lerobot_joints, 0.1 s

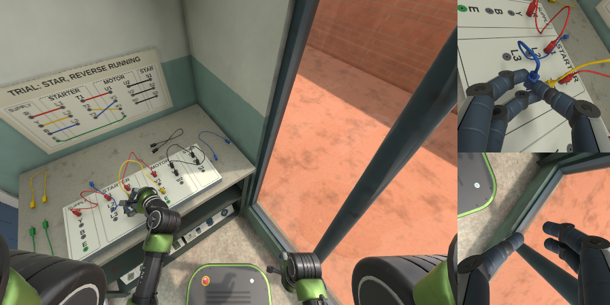R joints -2 -48 129 4 -96 11, 194 -221 695, 43 -6 -90, 89 -16 43, 24, tips 0 -21 145, 12 20 147, -12 20 146. L joints -8 -29 133 -63 -58 -164, 369 375 885, 15 79 -60, 93 9 35, 0, tips 0 6 141, 12 -14 148, -12 6 142. Torso joints 553. Base. Head 0 53. Camera 104 0 1551, 61 0 -80, 0 -100 0
{"right_j1.pos": -1.5, "right_j2.pos": -47.6, "right_j3.pos": 129.2, "right_j4.pos": 3.6, "right_j5.pos": -95.6, "right_j6.pos": 11.4, "right_grip.pos": 19, "right_thumb_x.pos": 0.0, "right_thumb_y.pos": -20.9, "right_thumb_z.pos": 145.4, "right_index_x.pos": 11.5, "right_index_y.pos": 19.5, "right_index_z.pos": 146.7, "right_middle_x.pos": -11.5, "right_middle_y.pos": 20.0, "right_middle_z.pos": 146.5, "left_j1.pos": -8.3, "left_j2.pos": -28.9, "left_j3.pos": 133.0, "left_j4.pos": -63.5, "left_j5.pos": -57.8, "left_j6.pos": -164.5, "left_grip.pos": 0, "left_thumb_x.pos": 0.0, "left_thumb_y.pos": 5.5, "left_thumb_z.pos": 141.5, "left_index_x.pos": 11.5, "left_index_y.pos": -14.2, "left_index_z.pos": 148.2, "left_middle_x.pos": -11.5, "left_middle_y.pos": 5.9, "left_middle_z.pos": 142.3, "t1.pos": 552.9, "forward.pos": 0.0, "left.pos": 0.0, "turn_left.pos": 0.0, "pan.pos": 0.0, "tilt.pos": 52.7}

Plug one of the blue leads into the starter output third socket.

{"right_j1.pos": -1.5, "right_j2.pos": -47.7, "right_j3.pos": 129.3, "right_j4.pos": 3.6, "right_j5.pos": -95.6, "right_j6.pos": 11.4, "right_grip.pos": 19, "right_thumb_x.pos": 0.0, "right_thumb_y.pos": -21.2, "right_thumb_z.pos": 145.4, "right_index_x.pos": 11.5, "right_index_y.pos": 19.8, "right_index_z.pos": 146.8, "right_middle_x.pos": -11.5, "right_middle_y.pos": 20.5, "right_middle_z.pos": 146.8, "left_j1.pos": -7.6, "left_j2.pos": -28.1, "left_j3.pos": 133.1, "left_j4.pos": -59.2, "left_j5.pos": -58.5, "left_j6.pos": -164.2, "left_grip.pos": 0, "left_thumb_x.pos": 0.0, "left_thumb_y.pos": -16.5, "left_thumb_z.pos": 128.5, "left_index_x.pos": 11.5, "left_index_y.pos": 15.8, "left_index_z.pos": 133.2, "left_middle_x.pos": -11.5, "left_middle_y.pos": 20.0, "left_middle_z.pos": 133.3, "t1.pos": 552.9, "forward.pos": 0.0, "left.pos": 0.1, "turn_left.pos": 0.0, "pan.pos": 0.0, "tilt.pos": 52.7}
